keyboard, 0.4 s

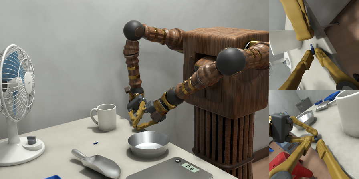R -13 533 1383, -2 23 -97, -74 65 17, 14. L -11 546 1324, -75 64 16, 66 73 16, 6. Camera 567, -1 28 96, 100 4 0

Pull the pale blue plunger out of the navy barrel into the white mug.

L> f1 x4
